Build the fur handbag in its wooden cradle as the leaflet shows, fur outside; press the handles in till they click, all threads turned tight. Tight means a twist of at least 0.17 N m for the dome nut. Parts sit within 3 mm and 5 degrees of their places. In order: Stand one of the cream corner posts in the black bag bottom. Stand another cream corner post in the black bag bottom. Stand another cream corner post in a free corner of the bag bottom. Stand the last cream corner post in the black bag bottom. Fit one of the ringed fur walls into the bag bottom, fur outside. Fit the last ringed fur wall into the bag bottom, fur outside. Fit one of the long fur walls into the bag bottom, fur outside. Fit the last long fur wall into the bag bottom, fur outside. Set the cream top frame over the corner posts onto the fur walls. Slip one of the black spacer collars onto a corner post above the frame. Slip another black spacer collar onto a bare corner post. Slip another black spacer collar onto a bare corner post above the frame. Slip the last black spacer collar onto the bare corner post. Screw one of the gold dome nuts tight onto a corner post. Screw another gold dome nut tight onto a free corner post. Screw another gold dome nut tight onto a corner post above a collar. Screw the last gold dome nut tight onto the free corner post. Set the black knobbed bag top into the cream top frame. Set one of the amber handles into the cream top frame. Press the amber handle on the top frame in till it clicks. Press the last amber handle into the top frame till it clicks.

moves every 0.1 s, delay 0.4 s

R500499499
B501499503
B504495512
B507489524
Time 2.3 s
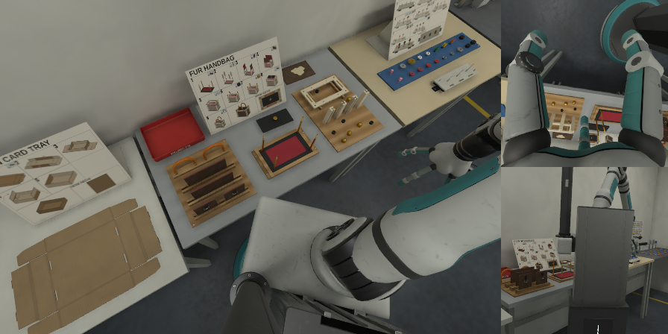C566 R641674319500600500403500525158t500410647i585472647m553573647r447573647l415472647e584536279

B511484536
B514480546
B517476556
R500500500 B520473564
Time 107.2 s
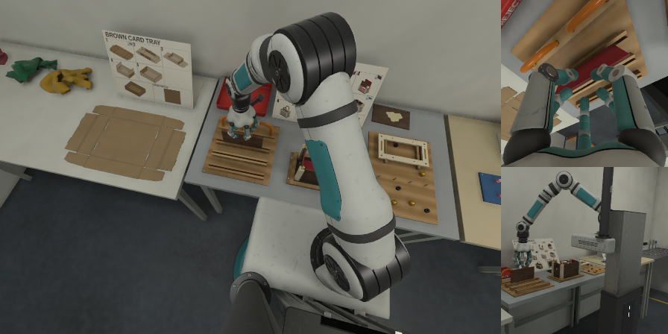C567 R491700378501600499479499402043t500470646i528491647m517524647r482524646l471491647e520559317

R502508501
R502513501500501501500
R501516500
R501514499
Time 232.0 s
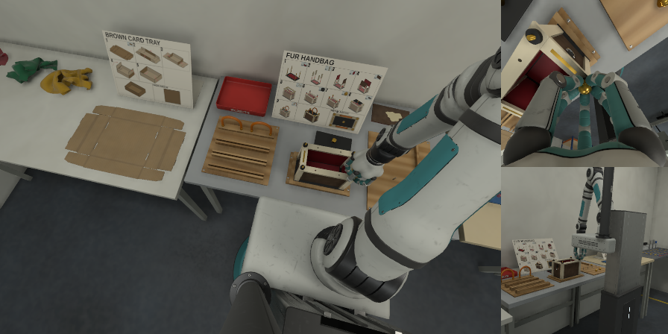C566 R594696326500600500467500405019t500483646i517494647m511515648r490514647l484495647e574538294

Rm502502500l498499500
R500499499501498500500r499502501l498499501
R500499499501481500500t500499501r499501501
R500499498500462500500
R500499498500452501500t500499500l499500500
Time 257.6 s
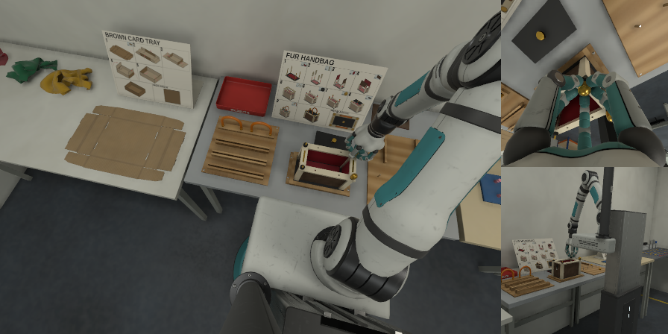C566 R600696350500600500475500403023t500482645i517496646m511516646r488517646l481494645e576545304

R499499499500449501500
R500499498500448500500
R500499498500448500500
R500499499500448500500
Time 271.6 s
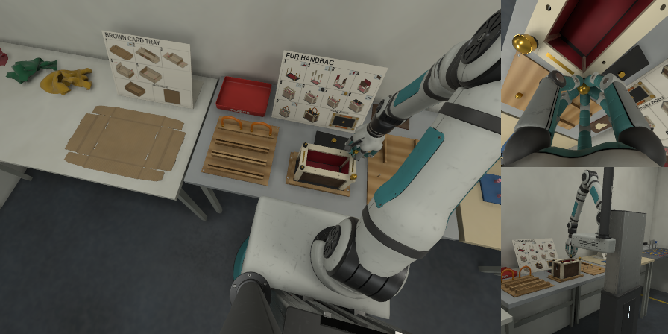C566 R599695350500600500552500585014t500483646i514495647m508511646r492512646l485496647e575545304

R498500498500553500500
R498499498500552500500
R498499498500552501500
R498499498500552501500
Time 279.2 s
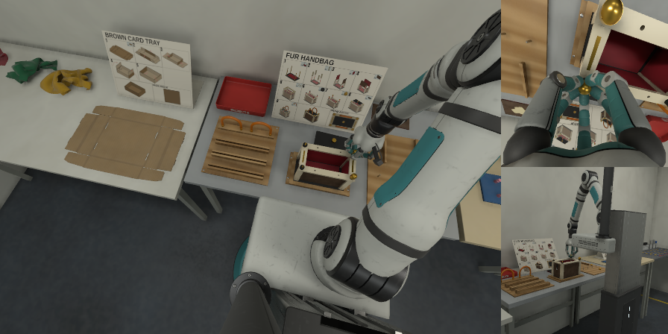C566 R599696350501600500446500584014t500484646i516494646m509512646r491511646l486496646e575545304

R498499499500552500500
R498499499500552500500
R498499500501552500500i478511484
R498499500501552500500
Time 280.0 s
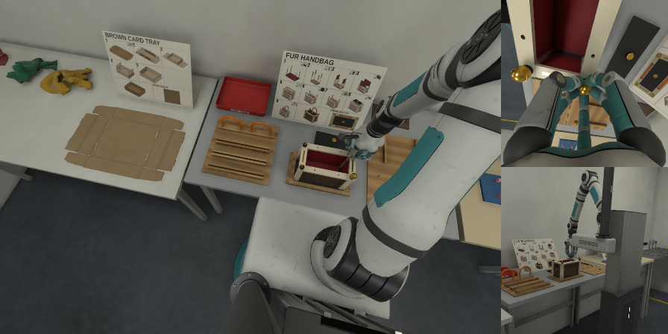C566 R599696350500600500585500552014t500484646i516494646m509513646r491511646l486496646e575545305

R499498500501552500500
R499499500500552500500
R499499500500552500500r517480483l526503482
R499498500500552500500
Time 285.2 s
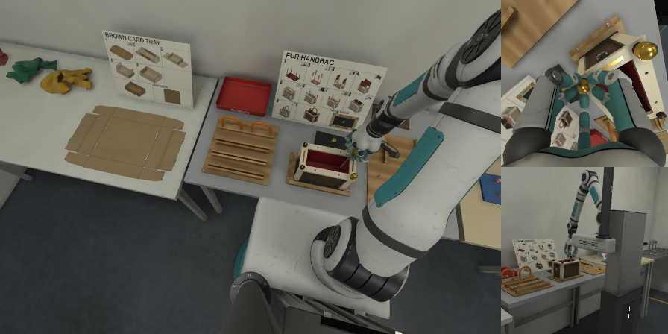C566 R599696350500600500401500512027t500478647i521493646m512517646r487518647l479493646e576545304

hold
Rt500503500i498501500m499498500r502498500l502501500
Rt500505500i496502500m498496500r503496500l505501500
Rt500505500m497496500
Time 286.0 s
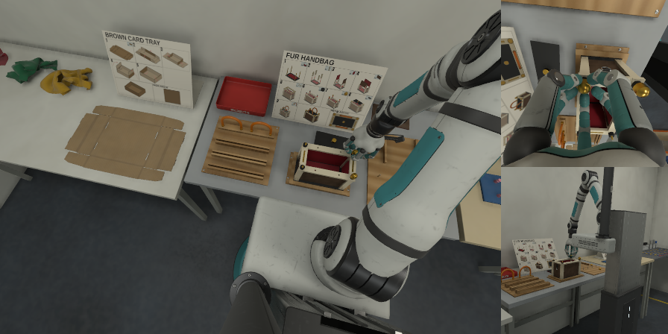C566 R599696350500600500411500454022t500481647i519494646m511515647r489516647l482494647e575545304

Rt500514493i483506490m491488490r509488490l516505489
R501500499500508500500t500516492i480507488m489486488r511485488l519507487
R500499499500528500500l518506488
R500498499500545500500t500513493i482505489l518504489
R500499498500551500500t500515492i480505488m488485488r511484488l520504488
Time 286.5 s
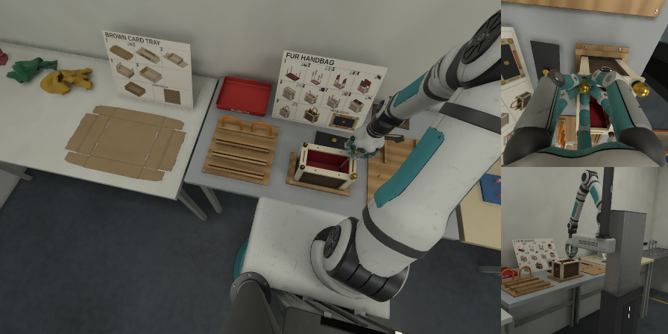C566 R599696350500600500411500454017t500481647i518494647m509512647r491512647l484494647e575545304

R500499499500552500500t500517490i477506485m486482485r513482485l523504485
R500499499500552500500t500519489i475507483m484481483r515480483l525505483
R500499499500552500500
R500498499500552500500l525504483
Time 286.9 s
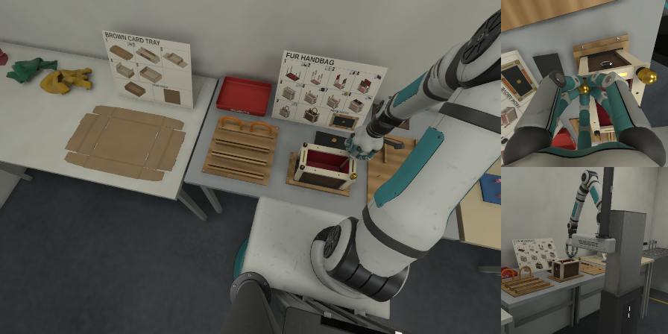C566 R599696350500600500400500491015t500483646i516495646m509511646r492512646l485496646e575545304

R499498498500553500500
R499499498500553500500
R499499499501552500500
R499499499501552500500
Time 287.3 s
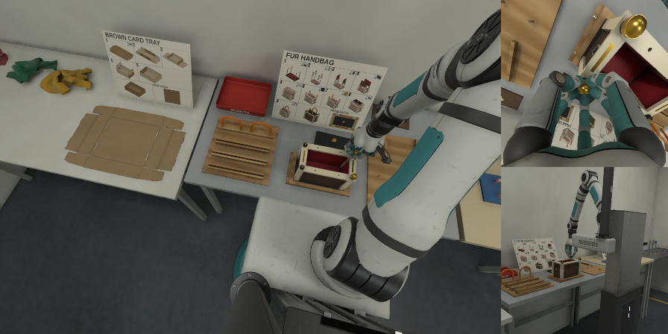C566 R599696350501600500423500564014t500483646i516496646m509511646r492512646l485496646e575545304

R499499498500552501500
R499499498500552501500t500518489i476506484l526503482
R498499498500552500500
R498499498500552500500
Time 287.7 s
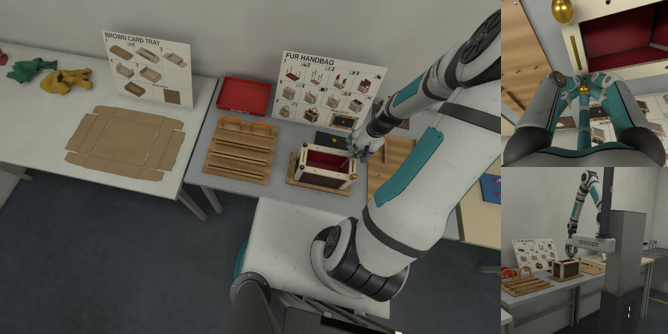C566 R599696350501600500492500600014t500484646i516496646m509511645r491511646l485496646e575545304

R498499498500552500500
R498499499500552500500
R498499499500552500500
R498499499500550500500
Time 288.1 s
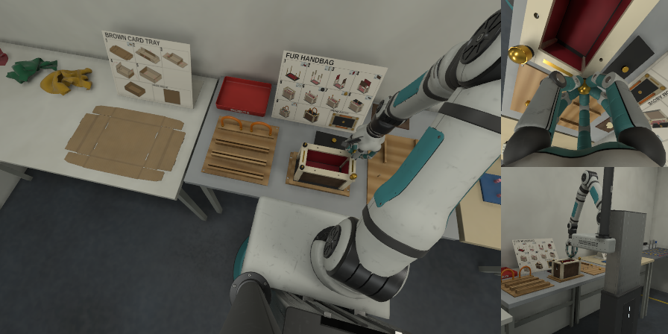C566 R599696350500600500565500576014t500484646i516496646m509511646r491512646l485496646e575545304

R498499499500546500500m484481483l526502483
R498499499501542500500
R498499500501538500500
R498499500500534500500
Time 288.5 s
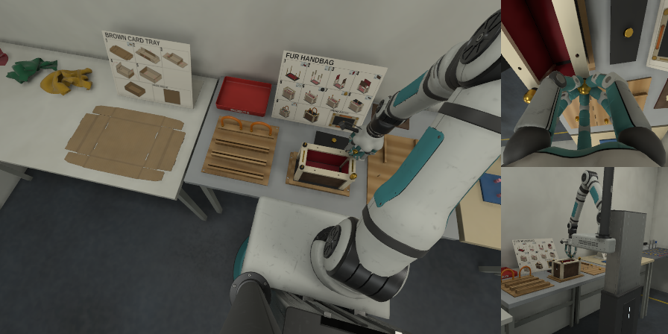C566 R599696350500600499600500508014t500484646i516496646m509511646r492512646l486496646e575546305

R499499500500531500500m482482483l526500483
R499499500500527500500
R498499500500524500500
R498498500500521500500m480483483r512479484l526498483
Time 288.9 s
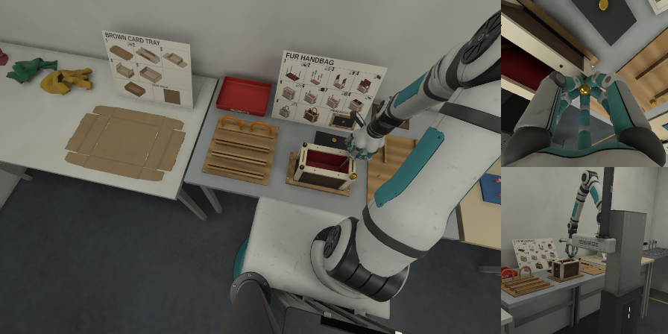C566 R599696350500600500584500446014t500484646i516495646m510511646r492512646l486496646e575545304

R499498500500518500500
R499499500500516500500
R499499500500514500500i476509483m479484483r510479484l527496483
R499498500500510500500
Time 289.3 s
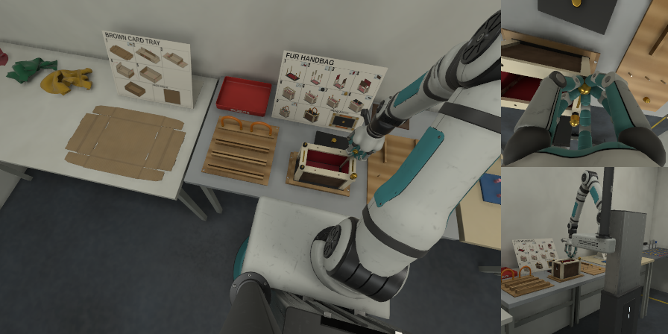C566 R599696350500600500556500417014t500484646i516494646m511511646r494513645l486497646e576546305

R499498500501505500500
hold
R499498500500501500500i476510483m478485482r509478484l527494483
hold
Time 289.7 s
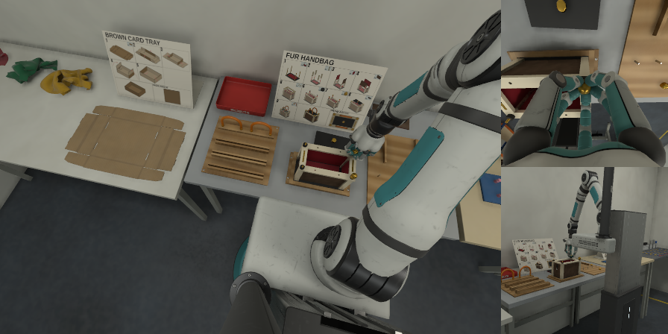C566 R599696350500600500534500406014t500484646i516494646m511510646r494512645l486497646e576546305

hold
Rt500510495i486506492m488490492r505487493l516498492
Rt500501499i498501499m499499499r501499499l502500499
Rt500499500i500499500m500501500r500501500l499500500
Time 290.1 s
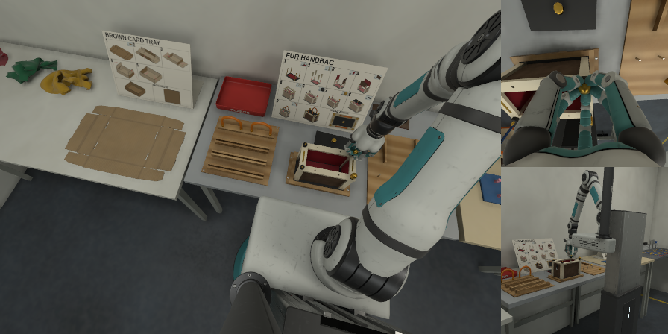C566 R599696350500600500530500405014t500484646i516494646m511510646r494512645l486497646e575545304

Ri500500499
Rt500499499i500500499m499500499r499500499
Ri500500499m499500499l499499499
Rt500496500i503499500m501503499r497502499l496497500
Rt500494501i507498500m502507500r493506500l492495500
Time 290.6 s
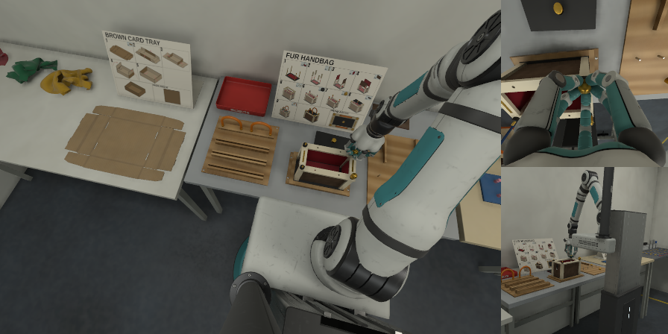C566 R599696350500600500530500404017t500482646i517493647m513511646r493514646l485498646e575545304

Rm502509500r493506501
Ri503499500m501506500r495504501
Rm500503501l498499501
Rt500499500m500500501
Ri500501501
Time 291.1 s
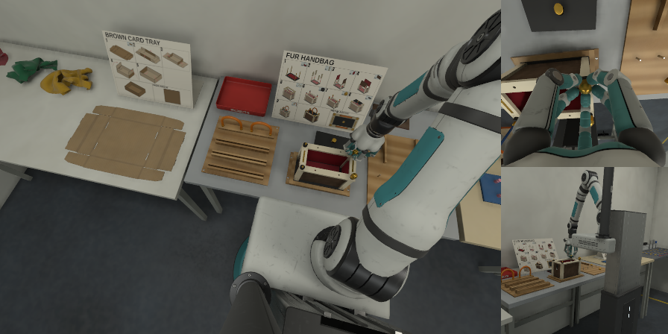C566 R599696350500600500530500404024t500479646i520493646m514515646r490516645l481495646e576545304

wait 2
R500493499
R500486499
R501480498500499500500
R503477497500498500500
R511483492500492500500
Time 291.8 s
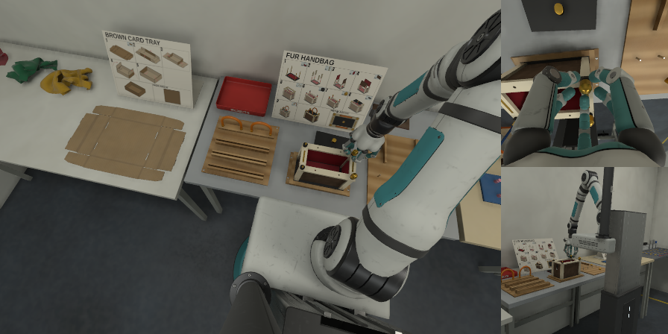C566 R599696350500600500530500404034t500475647i524492647m515520647r486520646l476493647e576545304

R521493486500484500500
R534504479500475500500
R543511473500468500500
R547515470500465500500
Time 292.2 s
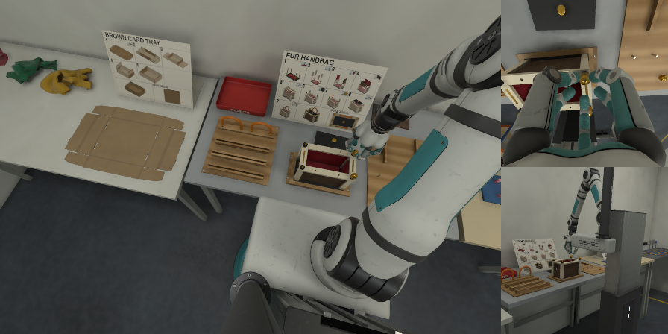C566 R600688350500600500531500405034t500475647i524492647m515520647r486520646l476493647e573541299

R548517469500464500500
R548520469500463499500
R548522468500463499500
R548523469500463499500
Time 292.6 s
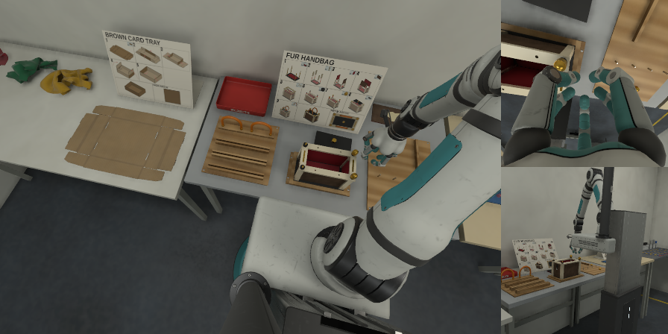C566 R613689341500600500562500422034t500475647i524492647m515520647r486520646l476493647e580541296

R548525470500463499500
R547527470500463499500
R545528471500464499500
R539527474500469499500
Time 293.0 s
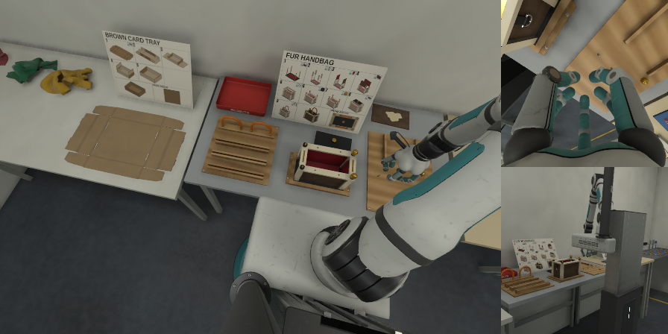C566 R634698328499600500594501466034t500475647i524492647m515520647r486520646l476493647e594548293

R531525479499475499500
R520520487499483499500
R510514493500491499500
R503506497
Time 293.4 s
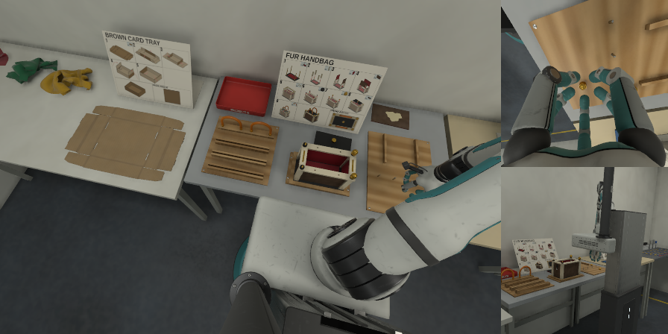C566 R654710315499600500598501520034t500475647i524492647m515520647r486520646l476493647e610559289

hold
hold
hold
hold
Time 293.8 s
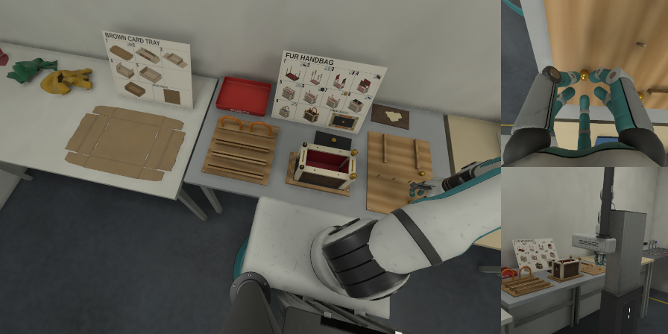C566 R664719308499600500589501545034t500475647i524492647m515520647r485520646l476493647e618569287

hold
hold
R498499500
hold
hold
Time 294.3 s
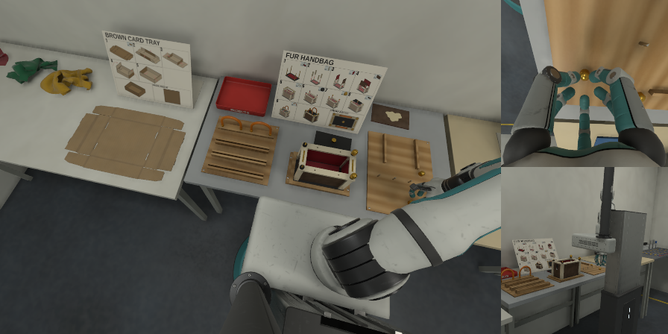C566 R664720308500600500589500546034t500475647i524492647m515520647r485520646l476493647e618569287

hold
R498504499
R498510499
R499517499
R499520499
R498517499
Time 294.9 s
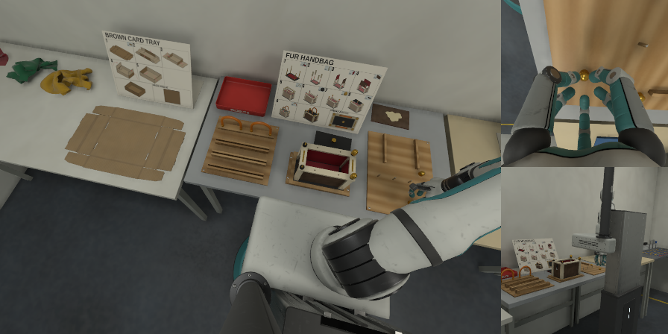C566 R664720308500600500589500546034t500475647i524492647m515520647r485520646l476493647e618569287

R499511499
R499505499
hold
hold
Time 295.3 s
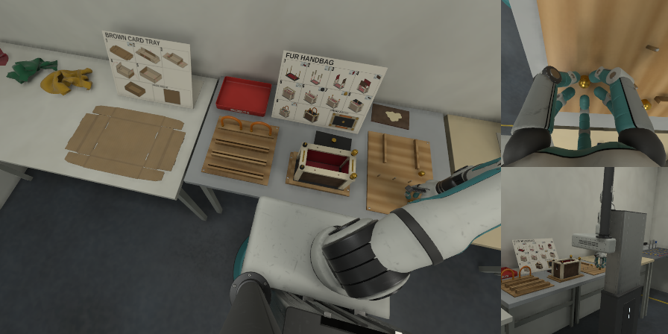C566 R664727308500600500589500546034t500475647i524492647m515520647r485520646l476493647e621574288

Rt500502500i497501500m498498500r500499501l502500500
Rt500505500i494502500m496496500r502497501l505501500
Rt500505500m496495500
Rt500505500i494502500m496495500r504495500l505502500
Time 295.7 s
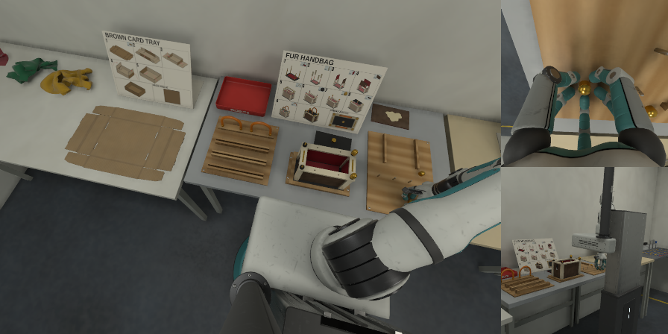C566 R664730308500600500589500546034t500475647i524492647m515520647r485520646l476493647e622577289

Rt500505500i494502500m497495500r504495500l505502500
Rt500505500i494502500m496495500r504495500l505502500
Rt500505500i493502499m496495499r504495499l506502500
Rt500501499i496501498m498497498r502497498l503501498
Rt500508495i487504492m492489492r508489492l513504492
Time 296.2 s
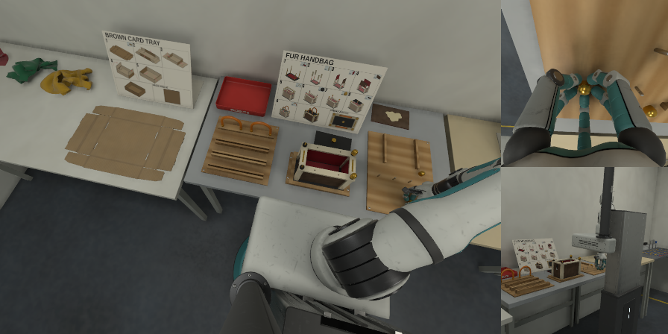C566 R664730308500600500589500546024t500480647i519494647m511516647r487517647l480494647e622577289

Rt500515491i478507485m486481485r513481486l522507485
Rt500519488i473509480m483477480r517477481l527509481
Rm483478481r516478482
Ri474508481l525510482
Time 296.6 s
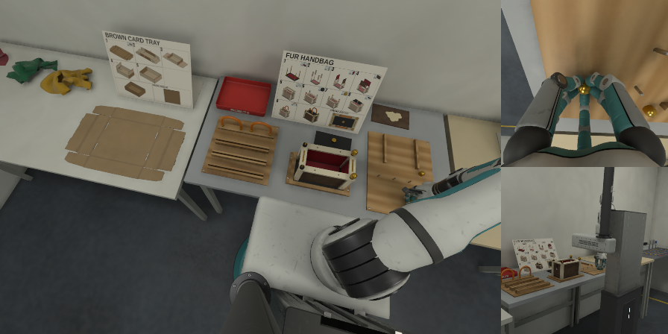C566 R664730308500600500589500546018t500484647i515495648m510513648r490514648l483495648e622577289

hold
Ri474507482
R499498499
R499492499500499500500
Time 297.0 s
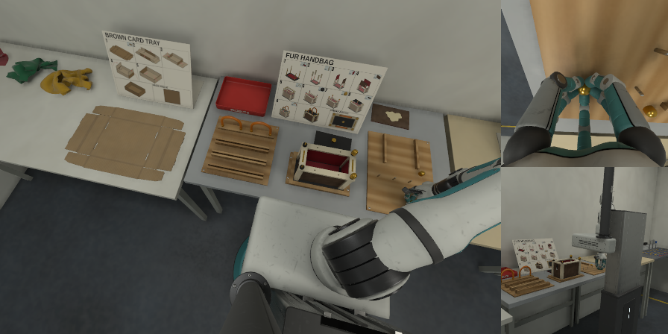C566 R664730308500600500589500546014t500485646i514496647m509512647r490513647l485494646e622577289

R497485500500498500500
R491474502500491500500l524511483
R483464505500482500500
R471460508500470500500
R460461510500460500500
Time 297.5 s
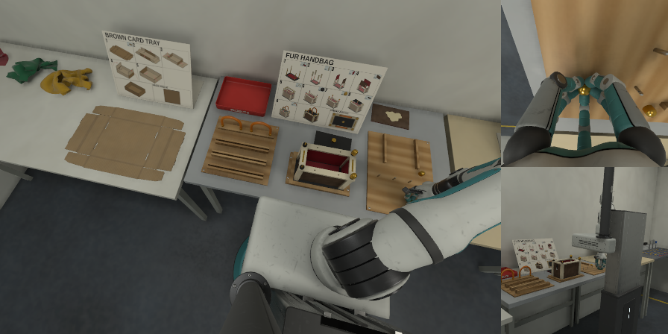C566 R664729308500600500589500546014t500485646i514496647m509512647r490513647l485494646e621576288

R455465512500455500500
R455470512500454501500
R455474512500453501500i474506481m482479481l524511482
R454476512500453501500
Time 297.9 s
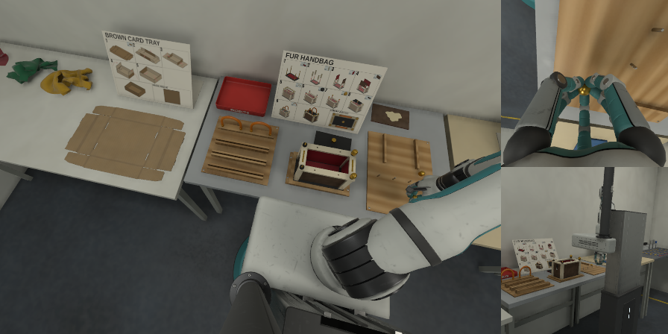C566 R656715311500600500573500568014t500485646i514496647m509512647r491513647l485494646e613563288

R453477511500454501500
R453479511500454501500
R453481511500454501500
R453482511500454501500
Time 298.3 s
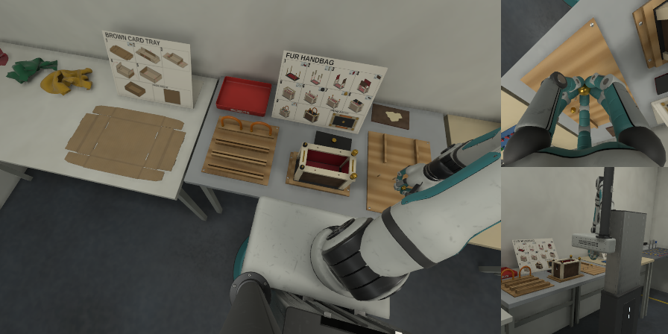C566 R637702316500600500512500599014t500485646i514496647m509512647r491513647l485495646e599549289

R453483511501454501500
R453484510501454501500
R452485510500454501500
R452486510500453500500t500517490i474506482l524512483
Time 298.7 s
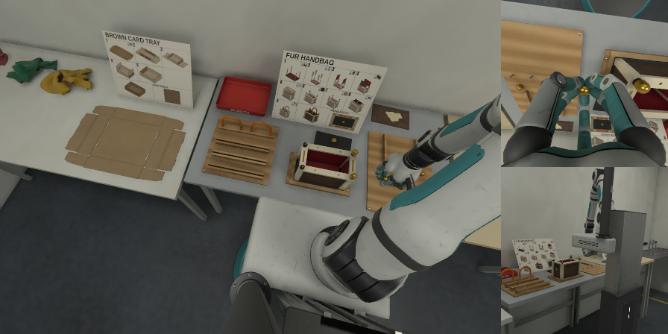C566 R617693322500600500445500583014t500485646i513496646m509512647r491513647l485495646e584540289

R451487509500453501500
R452488509500454501500
R452489509500454501500
R452490508500454501500m481480481r516478481
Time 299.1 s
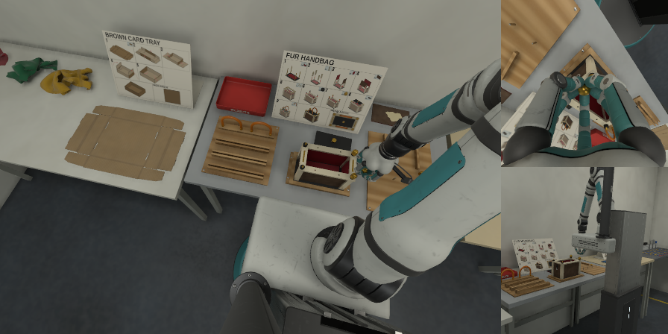C566 R596686328500600500404500528014t500485646i513496646m509512647r491513647l485495646e570534287

R452492507500454501500
R454495507500455501500
R458499506500459502500
R464503505500464502500
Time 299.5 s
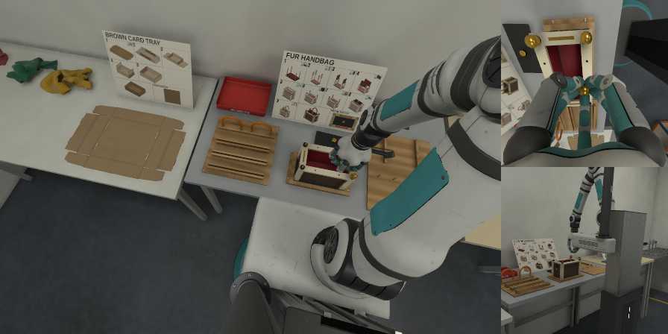C566 R575681332501600499409500458015t500485646i513496646m509512647r491513647l484495646e559530284

R476507503500476501500
R488509502501487501500
R497506501
R500502499500499501500
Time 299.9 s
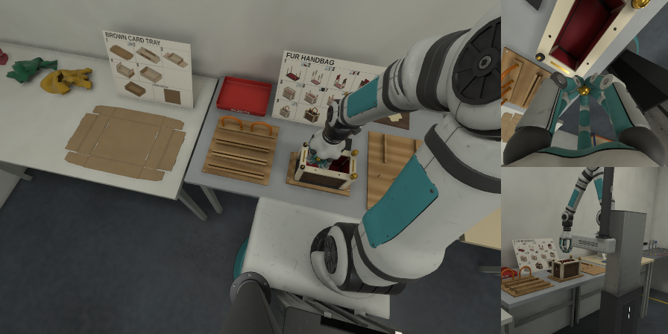C566 R555679335501600499455500411015t500485646i513496646m509512647r491513646l484495646e551529283

hold
R501499499
hold
Ri474505482l524513482
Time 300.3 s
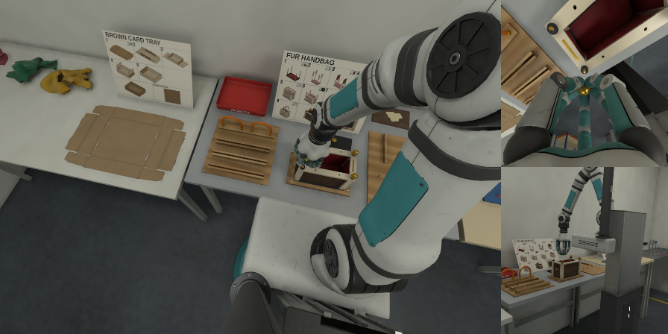C566 R548682337500600500479500402015t500485646i513496646m509512647r491513646l484495646e549531286

hold
R502500499
hold
R502499498
hold
